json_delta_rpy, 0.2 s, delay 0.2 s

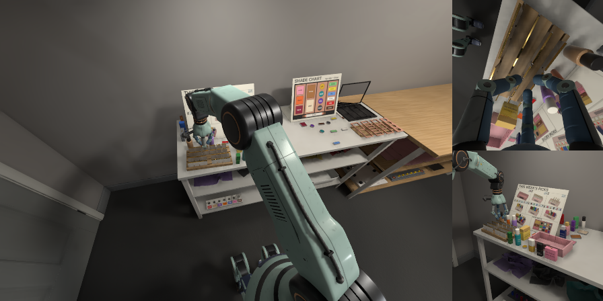R 593 169 109, -1 0 -100, 100 -9 -1, 23, tips 0 -20 146, 17 10 146, -17 10 146. Base. Camera 49 191 693, 62 -16 -77, -25 -97 0

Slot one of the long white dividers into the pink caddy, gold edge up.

{"arm": {"position": {"x": 0.0, "y": 0.0, "z": -12.1}, "grip": 0.17}}
